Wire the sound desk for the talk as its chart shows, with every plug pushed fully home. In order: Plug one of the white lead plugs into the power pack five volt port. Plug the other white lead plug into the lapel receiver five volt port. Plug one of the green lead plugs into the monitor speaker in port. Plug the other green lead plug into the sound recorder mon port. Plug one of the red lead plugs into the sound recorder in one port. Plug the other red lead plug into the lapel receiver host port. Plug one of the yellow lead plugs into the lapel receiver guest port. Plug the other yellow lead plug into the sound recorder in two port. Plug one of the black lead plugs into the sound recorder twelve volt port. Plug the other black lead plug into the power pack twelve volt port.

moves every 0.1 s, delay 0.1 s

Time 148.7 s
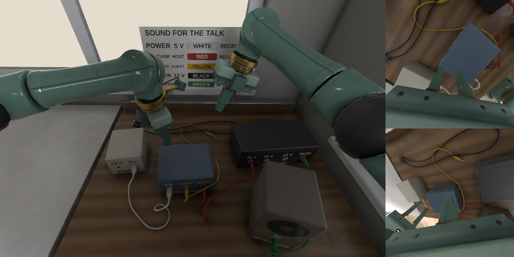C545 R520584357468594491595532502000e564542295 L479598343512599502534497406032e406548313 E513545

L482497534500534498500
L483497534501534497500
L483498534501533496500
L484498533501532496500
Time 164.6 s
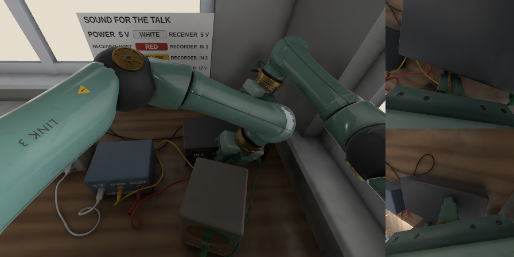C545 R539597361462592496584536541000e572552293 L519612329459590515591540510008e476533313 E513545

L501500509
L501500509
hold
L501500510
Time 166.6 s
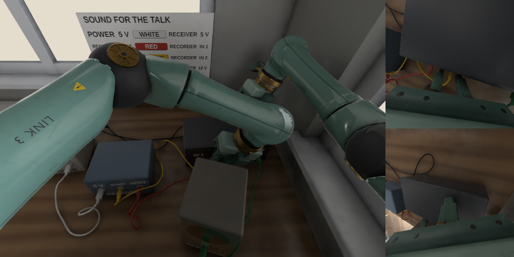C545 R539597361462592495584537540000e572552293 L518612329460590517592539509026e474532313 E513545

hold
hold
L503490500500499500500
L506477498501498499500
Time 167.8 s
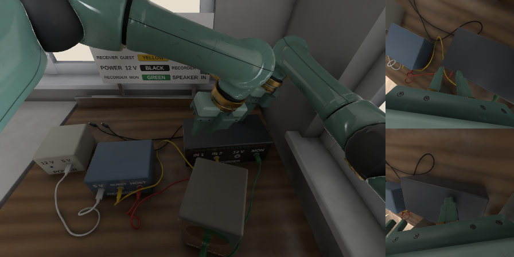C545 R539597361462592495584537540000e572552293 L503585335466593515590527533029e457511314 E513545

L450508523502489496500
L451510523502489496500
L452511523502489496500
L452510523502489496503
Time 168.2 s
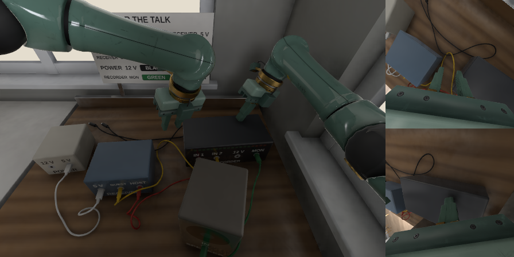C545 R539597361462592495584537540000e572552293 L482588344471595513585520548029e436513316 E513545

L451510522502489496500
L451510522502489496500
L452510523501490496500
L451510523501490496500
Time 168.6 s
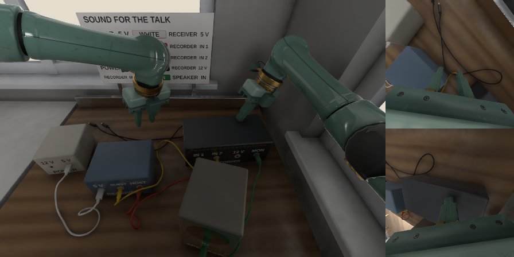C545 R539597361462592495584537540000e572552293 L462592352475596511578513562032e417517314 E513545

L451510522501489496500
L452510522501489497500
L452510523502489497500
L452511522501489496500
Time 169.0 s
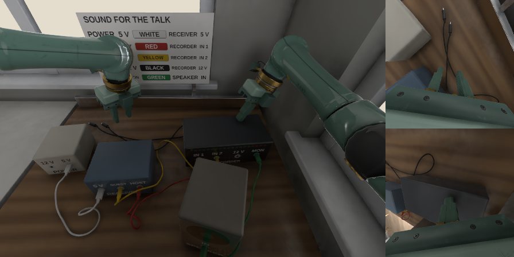C545 R539597361462592495584537540000e572552293 L441596361479597509568508573032e404523309 E513545

L452512522501489496500
L453513522501489497500
L453515522501489497500
L455517521501489496500
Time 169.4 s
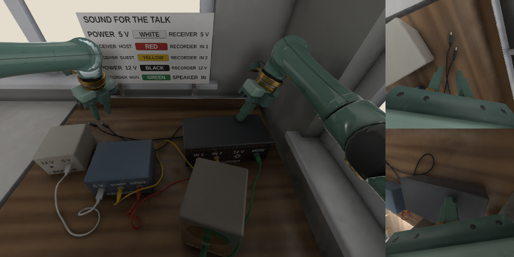C545 R539597361462592495584537540000e572552293 L418602371483598507553503584032e396530305 E513545

L459522519501490496500
L466526516501491497500
L479526511501494499500
L492522506501497500500
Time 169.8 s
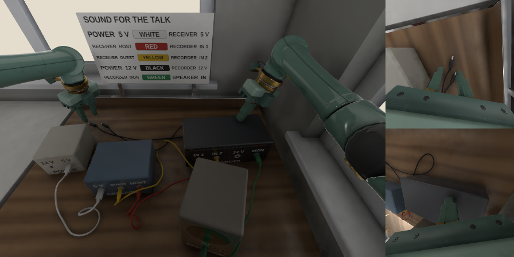C545 R539597361462592495584537540000e572552293 L404612377487599506542500591032e396537306 E513545

L499513504500499500500
hold
hold
L501502501
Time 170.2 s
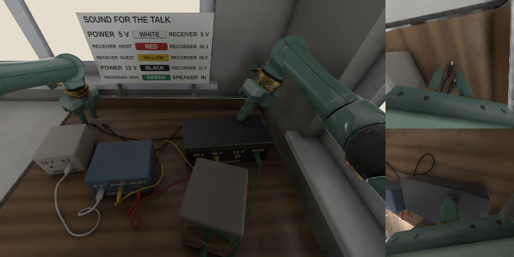C545 R539597361462592495584537540000e572552293 L403615378487599505541500591032e397539307 E513545

L501502501500500500497
L502503501500501500500
L502505502500501500494
L503507502500501500500
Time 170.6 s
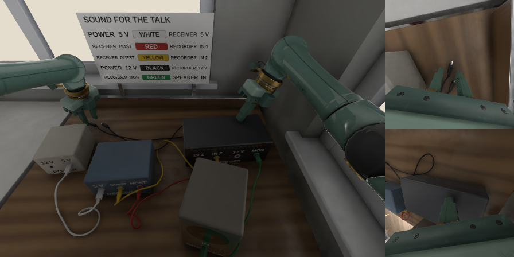C545 R539597361462592495584537540000e572552293 L403616378487599506542500591026e397539307 E513545

L503507502500501500500
L502506502500501500500
L501506502
L500506502
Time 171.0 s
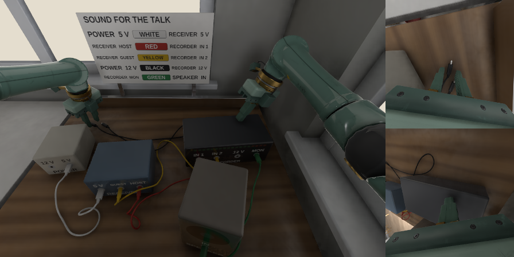C545 R539597361462592495584537540000e572552293 L404618378487599506543500590026e398540308 E513545

L500506501
L501506501
L501507501
L501507502
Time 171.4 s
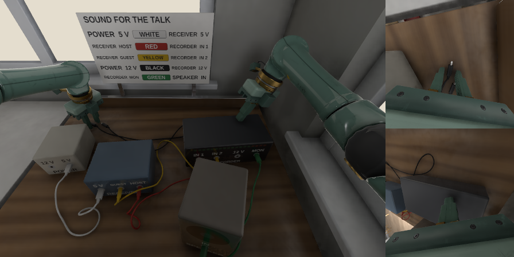C545 R539597361462592495584537540000e572552293 L404620378487599506543500590026e398541308 E513545

L500506502
L500506501
R500501501 L500501501
hold
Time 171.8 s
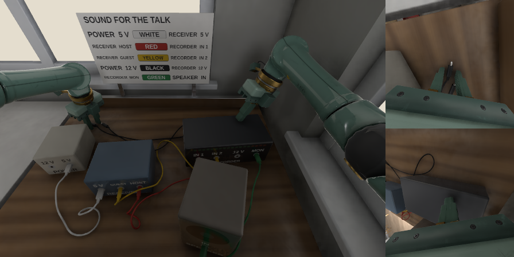C545 R539597361462592495584537540000e572552293 L404621378487599506543500590026e399542308 E513545

hold
hold
hold
hold
hold
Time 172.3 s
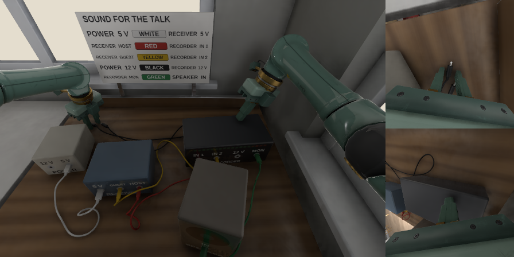C545 R539596360462592495584537540000e572552292 L404621378487599506543500590027e398542307 E513545

L500500500500500500473
hold
hold
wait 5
L500499498
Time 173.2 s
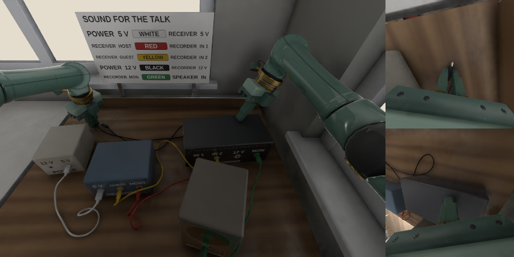C545 R539596360462592495584537540000e572552292 L404621378487599506543500590010e398542307 E513545

hold
hold
hold
L500488499
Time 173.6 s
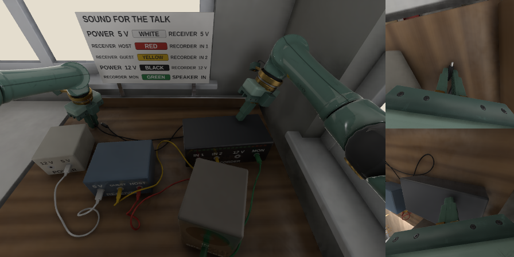C545 R539596360462592495584537540000e572552292 L404621377487599506543500590010e398542307 E513545

L502474499500501500500
L508462497500504500500
L517457495500507499500
L529459493500510499500
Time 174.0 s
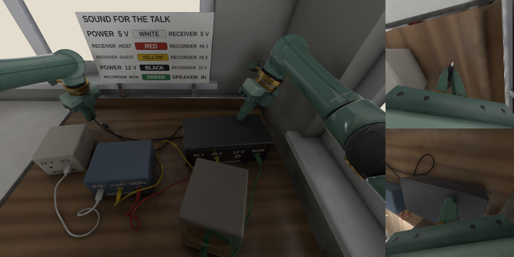C545 R539596360462592495584537540000e572552292 L407609377488599507547499588010e396537305 E513545

L539465491499510499500
L547473490499510499500
L552480488499510499500e511486506
L553488487499511499500e514488508
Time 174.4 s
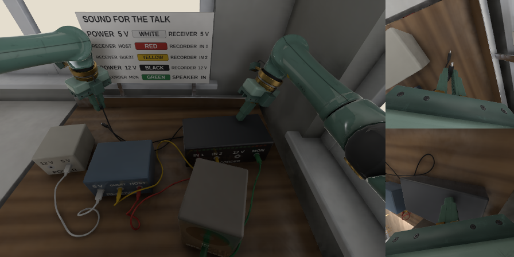C545 R539596360462592495584537540000e572552292 L426595372491599509560499580010e396529305 E513545

L554492486499511499500e516490509
L554498485500510499500e517495510
L553503485500510499500e519496510
L554506484500510498500
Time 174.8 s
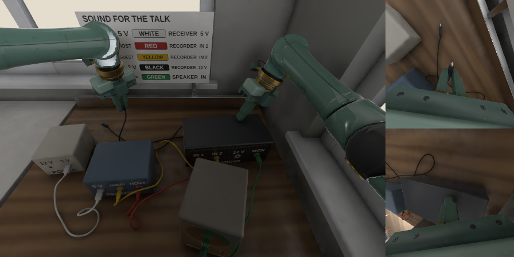C545 R539596360462592495584537540000e572552292 L448594367493599510572498570010e404526309 E513545

L552507483500510498500
L551508480500511499500
L550507476500511499500
L544505468500510499500
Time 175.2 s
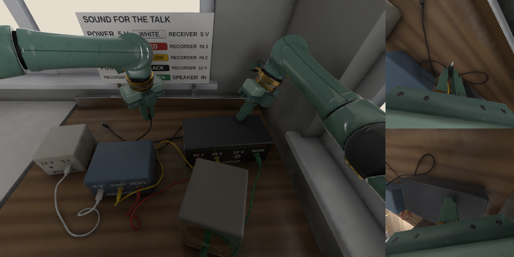C545 R539597361462592495584537540000e571552292 L467597360495599510580497559010e411526313 E513545

L535502460501510499500
L525499454501510499500
L518497449500510499500
L517492449500510499500
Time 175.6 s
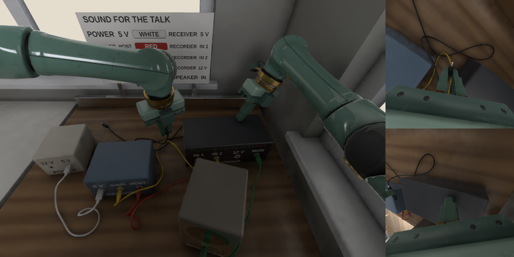C545 R539597361462592495584537540000e571552292 L481597343498599512588496547010e416524314 E513545

L522488453500510499500
L533485466500510500500
L544485480500510500500
L552490492500511499500
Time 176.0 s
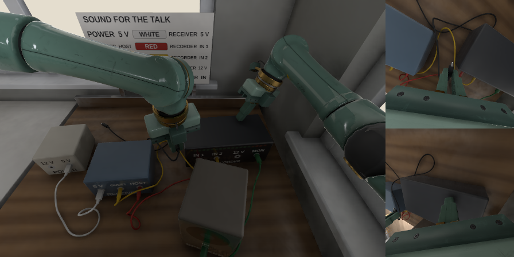C545 R539597361462592495584537540000e571552292 L495591325501599513595495532010e425518316 E513545

L555497497501511499500
R501503500500500500500 L556501499501510499500
R501504500 L556502498502510499500
R500506500 L553503499502509498500
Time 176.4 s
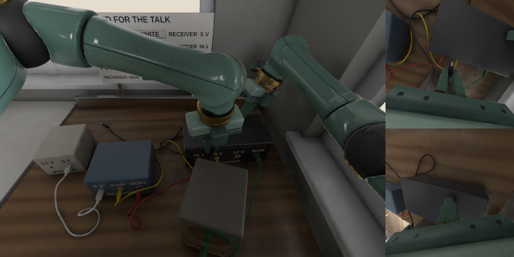C545 R539597361462592495584537540000e571552293 L515591325503599514598495519010e441518318 E513545

R500508500 L548504499501508499500
R500509500 L539504500
R501510500 L528502500
L514501501
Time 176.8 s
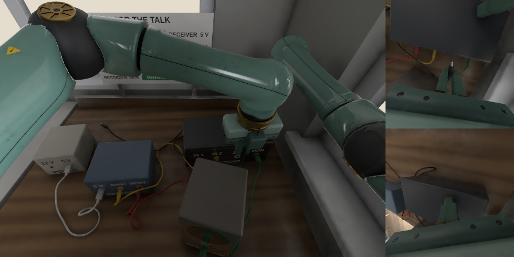C545 R539597361461592495584537540000e571552293 L533593324504599514599494510010e459522317 E513545

hold
hold
L500500502500500499500
hold
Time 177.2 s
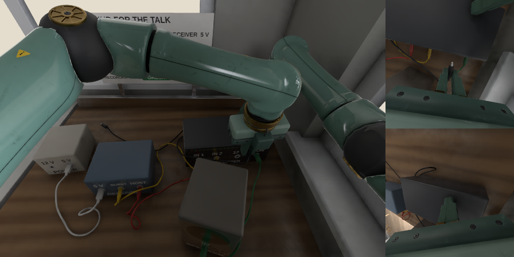C545 R539597361461592495584537540000e571552293 L536593324505599515599493510010e463523316 E513545

hold
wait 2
L500500502
L500500503
hold
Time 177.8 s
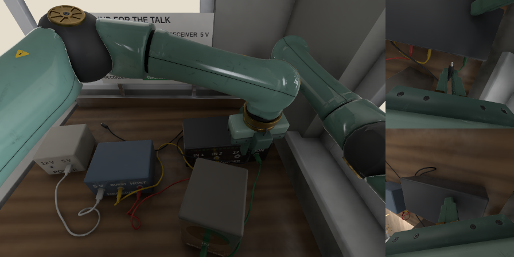C545 R539597361461592495584537540000e571552293 L536593325506599515599493510010e462523316 E513545

hold
hold
L501507501
L500515501
L500521502
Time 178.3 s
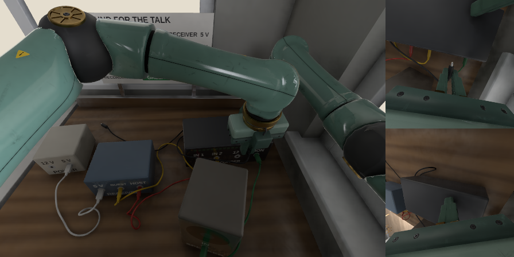C545 R539597361461592495584537540000e571552293 L536593325506599515599493510010e462523316 E513545

L500524502
R500511500 L500527502500501500500
R500512500 L500528502
R500513500 L500524503
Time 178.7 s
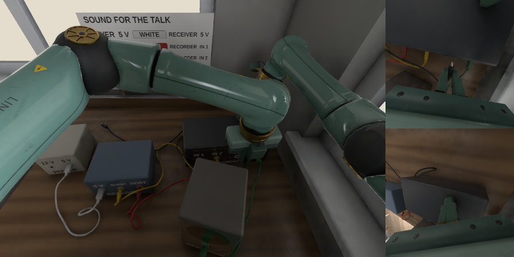C545 R539597361461592495584537540000e571552293 L536605325506599515599493509010e463531317 E513545

R501514500 L500519504500500500500
R501515500 L499514505
R501516500 L499510505
L500505504
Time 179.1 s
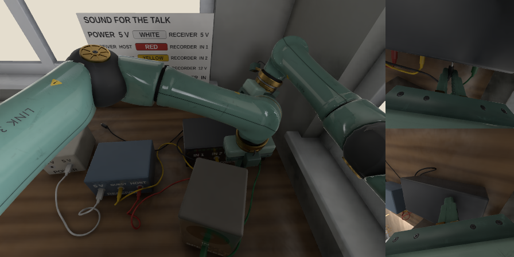C545 R539597361461592495584537540000e571552293 L535612326506599515599493509010e464535318 E513545

hold
hold
hold
L500500503
L500501506
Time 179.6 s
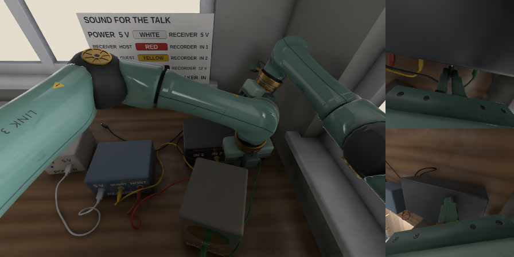C545 R539597361461592495583537540000e571552293 L535613327506599515599493509010e464536318 E513545

L500501509
L500501509
L499501509
L499502509
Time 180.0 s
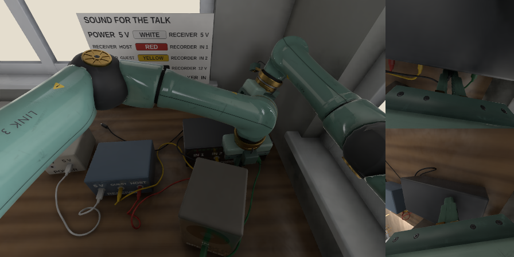C545 R539597362461592495583537541000e571552293 L535613329506599514599493509010e463537318 E513545

L499502509
L499502509
L499502510
L499502510
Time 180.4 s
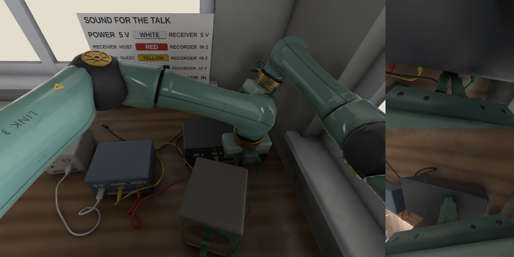C545 R539597362461592496584537541000e571552294 L535613330506599513599493509010e463537318 E513545

L499502511
hold
L499502508
L499502509
L499502510
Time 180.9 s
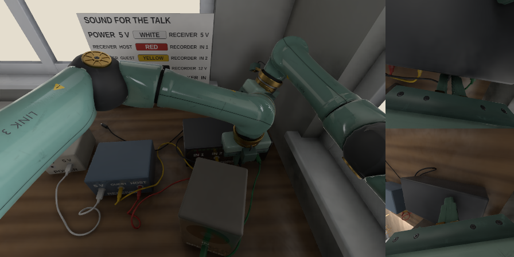C545 R539597362461592496584537541000e571552294 L535613331506599514599493509010e463537318 E513545

L499502511
hold
hold
L499501506
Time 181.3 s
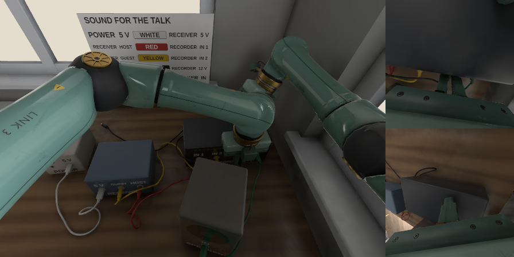C545 R539597362461592496584537541000e571552294 L535613331506599513599493509010e463537318 E513545

L499501502502500501516
L499500501
hold
L500501501
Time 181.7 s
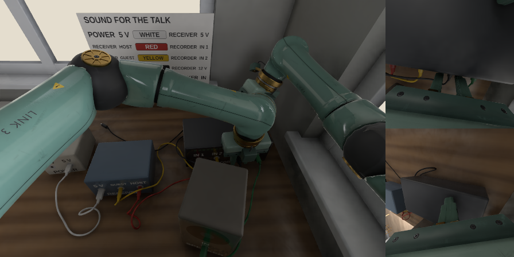C545 R539597361461592495584537540000e571552293 L535612330505599515599493509026e463537318 E513545

hold
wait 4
L501502502
hold
hold
